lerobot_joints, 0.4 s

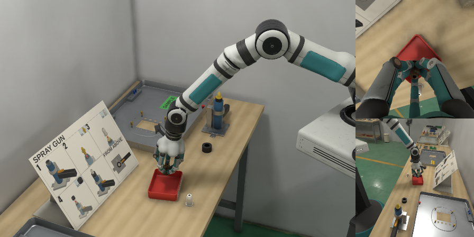R joints -40 58 82 0 30 -168, 561 426 89, 13 11 -98, -87 -46 -17, 16, tips 0 -16 146, 15 -5 145, 9 13 146, -10 13 145, -15 -5 146. Torso joints 851. Camera -487 1318 1191, 62 -57 -54, -67 -74 -1
{"j1.pos": -40.2, "j2.pos": 58.0, "j3.pos": 81.9, "j4.pos": 0.3, "j5.pos": 29.9, "j6.pos": -167.8, "grip.pos": 10, "thumb_x.pos": 0.0, "thumb_y.pos": -16.0, "thumb_z.pos": 145.5, "index_x.pos": 14.9, "index_y.pos": -4.7, "index_z.pos": 145.4, "middle_x.pos": 9.2, "middle_y.pos": 12.9, "middle_z.pos": 145.6, "ring_x.pos": -9.5, "ring_y.pos": 12.6, "ring_z.pos": 145.5, "little_x.pos": -15.4, "little_y.pos": -4.8, "little_z.pos": 145.6, "t1.pos": 851.4}

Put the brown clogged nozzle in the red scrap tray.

{"j1.pos": -42.3, "j2.pos": 60.5, "j3.pos": 78.9, "j4.pos": 0.3, "j5.pos": 29.8, "j6.pos": -167.7, "grip.pos": 1, "thumb_x.pos": 0.0, "thumb_y.pos": -2.0, "thumb_z.pos": 137.5, "index_x.pos": -3.2, "index_y.pos": 2.9, "index_z.pos": 134.2, "middle_x.pos": -1.9, "middle_y.pos": -4.1, "middle_z.pos": 133.6, "ring_x.pos": 2.3, "ring_y.pos": -2.6, "ring_z.pos": 134.4, "little_x.pos": 4.5, "little_y.pos": -0.5, "little_z.pos": 133.6, "t1.pos": 851.5}
